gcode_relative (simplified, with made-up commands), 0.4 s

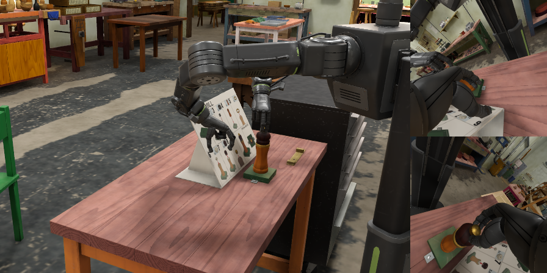R 396 107 186, -1 0 -100, -81 59 1, 21, tips 13 23 105, 20 56 106, 5 55 105, -8 34 56, -18 33 50. L 384 301 151, -10 -8 -99, 38 92 -11, 50, tips 12 -8 105, 20 -70 105, 5 -71 105, -8 -34 56, -18 -33 51. Base. Camera -707 1139 690, 77 -54 -34, -57 -82 4

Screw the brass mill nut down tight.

T1 G91 G1 X-0.2 Y-0.6 Z0.3 A0.0 B0.0 C0.0 S2.3
T1 M100 (thumb) 0.4 9.6 -2.7
T1 M100 (index) -0.6 -8.3 -2.0
T1 M100 (middle) 0.0 -6.1 -2.1
T1 M100 (ring) 0.0 0.1 -3.1
T1 M100 (little) 0.8 0.0 -2.0
T2 G91 G1 X-0.1 Y-0.7 Z0.3 A0.0 B0.0 C0.0 S50.2
